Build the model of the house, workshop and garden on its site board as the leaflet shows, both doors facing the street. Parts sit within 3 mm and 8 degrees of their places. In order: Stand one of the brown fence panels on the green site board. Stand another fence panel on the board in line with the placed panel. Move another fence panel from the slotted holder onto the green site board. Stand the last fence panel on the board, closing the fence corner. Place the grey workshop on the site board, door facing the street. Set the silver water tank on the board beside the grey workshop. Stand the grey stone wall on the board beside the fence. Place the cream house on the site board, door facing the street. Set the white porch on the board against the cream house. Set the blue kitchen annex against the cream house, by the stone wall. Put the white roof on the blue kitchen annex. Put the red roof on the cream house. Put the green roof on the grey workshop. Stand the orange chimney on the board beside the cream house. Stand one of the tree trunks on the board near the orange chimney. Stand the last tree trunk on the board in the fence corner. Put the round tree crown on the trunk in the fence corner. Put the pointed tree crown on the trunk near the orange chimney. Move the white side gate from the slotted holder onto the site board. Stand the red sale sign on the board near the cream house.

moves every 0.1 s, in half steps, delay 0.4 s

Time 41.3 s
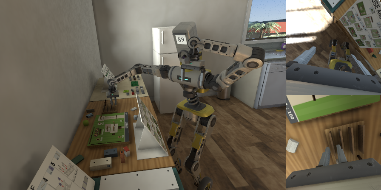C522 R427675613500600500401500490022e490599641 L567582477500600500434500575110e633547454

R504528501500504500500
R501526501
R500520500
R500516500
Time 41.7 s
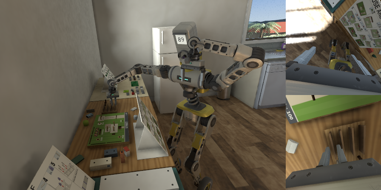C522 R428677613500600500400500490022e490600641 L567582477500600500434500575110e633547454

R499510499
R500506500
hold
hold
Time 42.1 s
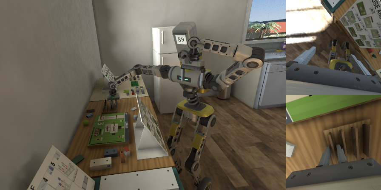C522 R428682613500600500400500492022e490601640 L567582477500600500434500575110e633547454

R500500500500500500478
hold
hold
hold
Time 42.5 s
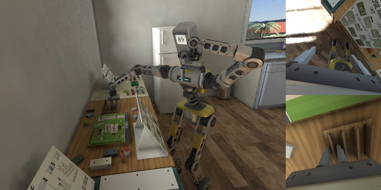C522 R428683613500600500400500492022e489601640 L567582477500600500434500575110e633547454

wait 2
R500486500
R500470500500498500500
R500458500500490500500
R500456500500482500500
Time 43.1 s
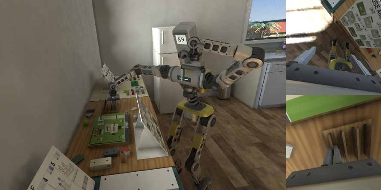C522 R428683613500600500400500492005e489601640 L567582477500600500434500575110e633547454

R500458500500474500500
R501460499500468500500
R506462500500464500500
R507462499500464500500
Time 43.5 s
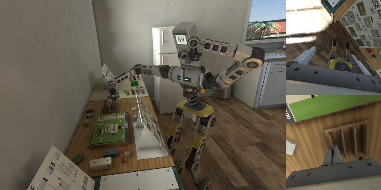C522 R428677613500600500401500488005e490600641 L567582477500600500434500575110e633547454

R510464499500464500500
R514466497500466500500
R517474497499472499500
R518484496500476497500
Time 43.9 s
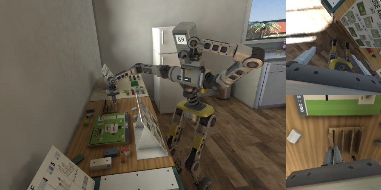C522 R428669613500600500406500466005e492598644 L567582477500600500434500575110e633547454

R518492496500484500500
R516498496500490500500
R510500499
hold
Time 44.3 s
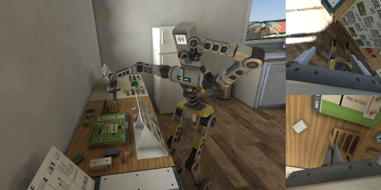C522 R431661613500600500417500444005e495596646 L567582477500600500434500575110e633547454

hold
hold
B500500503
B500500510
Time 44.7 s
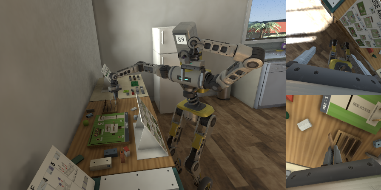C522 R435660612500600500423500437005e496595648 L567582477500600500434500575110e633547454

B500500522
B500500534
R500500497 L501500499 B500500544
B500500553
R499500498 B500500562
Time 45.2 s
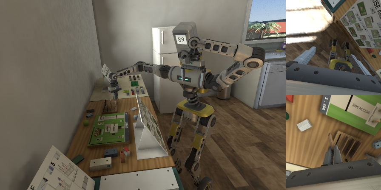C522 R434660610500600500423500436005e495595646 L568582476500600500433500575110e634547455

B500500569
B500500573
B500500576
L503500501 B500500577
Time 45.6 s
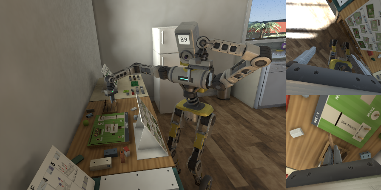C522 R429661589500600500432500427005e485595633 L579582474500600500424500565110e647547461

R501500497 B500500577
L500500500 B500500575
R500500500 B500500571
B500500565
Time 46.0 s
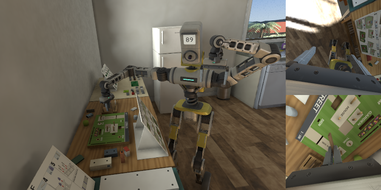C522 R426661553500600500449500414005e471596608 L598582473500600500412500547110e667547475

B500500557
B500500549
R498500502 B500500539
L498500500 B500500528
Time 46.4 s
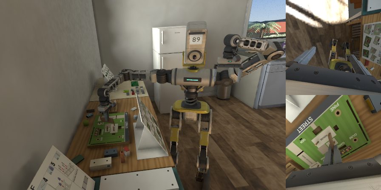C522 R431661515500600500470500405005e463596579 L617582477500600500404500526110e684547494

B500500517
R498500504
hold
hold
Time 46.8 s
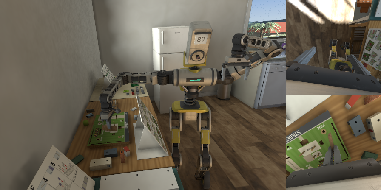C522 R440660491500600500485500401005e461596559 L629582481500600500401500511110e693547509

hold
hold
R500500500 E497501
E480505
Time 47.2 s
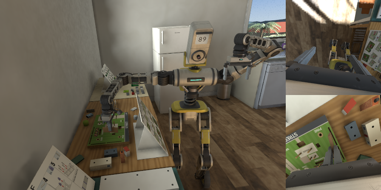C522 R441660487500600500488500401005e461595556 L631582482500600500400500508110e694547512

E452513
E419523
E388531
E366537
E353541
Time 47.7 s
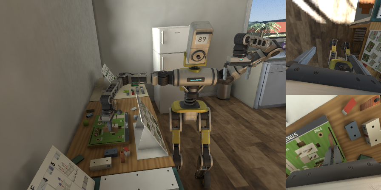C522 R441660487500600500488500401005e461595556 L631582482500600500400500508110e694547512

E352541
E363538
E385532
E416523
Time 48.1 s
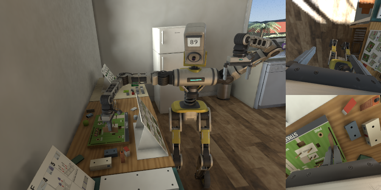C522 R441661487500600500488500401005e461595556 L631582482500600500400500508110e694547512

E451513
hold
hold
hold
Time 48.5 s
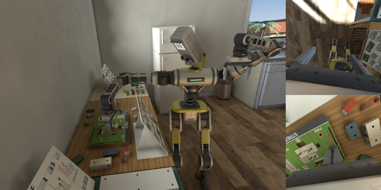C522 R441661487500600500488500401005e461595556 L631582482500600500400500508110e694547512

hold
hold
hold
R509508499500496500500
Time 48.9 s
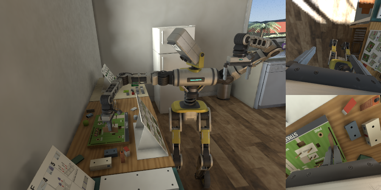C522 R441660487500600500488500401005e461595556 L631582482500600500400500508110e694547512

R516518497500492500500
R516538497500486500500
R511556498500480500500
R506560500500478500500
R502552501500480500500
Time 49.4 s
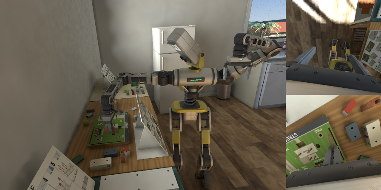C522 R443662487500600500490500400005e461595556 L631582482500600500400500508110e694547512

R502538501500488500500
R500524500499494502500
R500510500
hold
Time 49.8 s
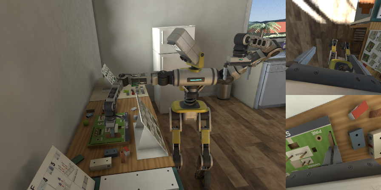C522 R445673487500600500504500400005e461597554 L631582482500600500400500508110e694547512

R500500500
hold
R500502500
R500508500
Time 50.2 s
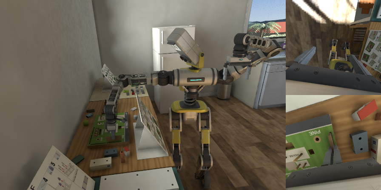C522 R445677487499600500509500400005e461598553 L631582482500600500400500508110e694547512

R500516500
R500516500
R500514500
R500512500
R500512500501500498500
R500508500
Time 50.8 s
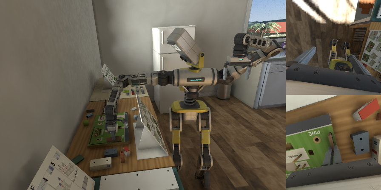C522 R445679487499600500509500400005e461598552 L631582482500600500400500508110e694547512

R500506500
hold
hold
hold
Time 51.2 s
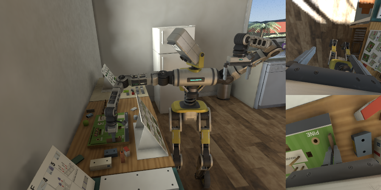C522 R445682487500600500509500400005e461599551 L631582482500600500400500508110e694547512

R500500500500500500511
hold
hold
hold
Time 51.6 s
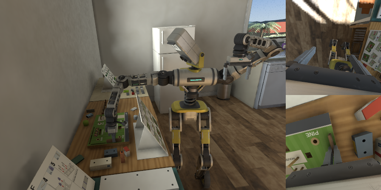C522 R445683487500600500509500400005e461599551 L631582482500600500400500508110e694547512

R500492500
R500478500
R498458506
R496442518500502500500
R492446542500508500500
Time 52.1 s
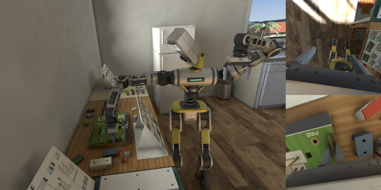C522 R445683487500600500509500400016e461599551 L631582482500600500400500508110e694547512

R485462573500520500500
R481480593500530500500
R481492597500534500500e519472579
R482498595500536500500
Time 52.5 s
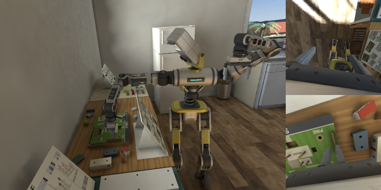C522 R444673489500600500508500400016e461596555 L631582482500600500400500508110e694547512

R480500595501536498500
R480500595501536498503
R480500595500538500500
R482502595500538500500e530482553
